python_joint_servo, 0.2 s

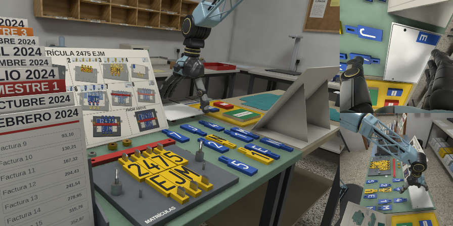R joints 8 64 7 61 -6 52 -24, 942 -58 83, 6 3 -100, 92 39 6, 152, tips 0 -98 173, 30 96 175, 0 96 175, -30 95 175. Torso joints 624. Base. Camera 97 511 335, 82 -49 -29, -49 -87 9
arm.servo_j([0.134, 1.113, 0.121, 1.069, -0.098, 0.910, -0.422])
arm.gripper.move(0.152)
arm.move_thumb(0.000, -0.098, 0.173)
arm.move_index(0.030, 0.096, 0.175)
arm.move_middle(0.000, 0.096, 0.175)
arm.move_ring(-0.030, 0.095, 0.175)
torso.move(0.624)
base.move(0.000, 0.000, 0.000)

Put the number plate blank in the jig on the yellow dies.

arm.servo_j([0.094, 1.203, 0.097, 0.898, -0.079, 0.969, -0.330])
arm.move_index(0.030, 0.095, 0.175)
arm.move_ring(-0.030, 0.096, 0.175)
